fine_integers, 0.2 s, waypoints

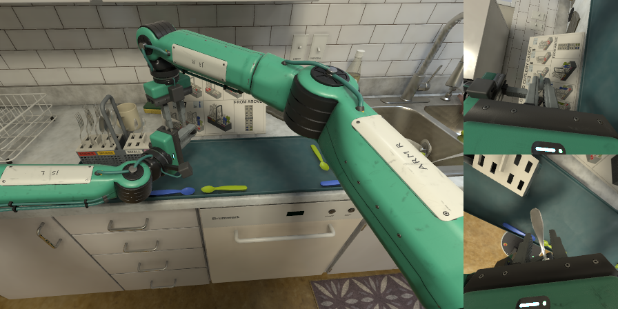R 676 127 1108, -1 -1 -100, 66 -75 0, 32. L 634 82 1102, 87 -50 0, 0 0 -100, 9. Base. Head -3 41. Camera 141 -3 1445, 75 -4 -66, -6 -100 0
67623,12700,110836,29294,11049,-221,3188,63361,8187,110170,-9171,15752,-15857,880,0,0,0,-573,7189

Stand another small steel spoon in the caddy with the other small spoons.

67815,11638,112579,29401,10870,-200,3188,62838,8441,110153,-9505,15561,-15987,0,-10,9,1,-565,7187
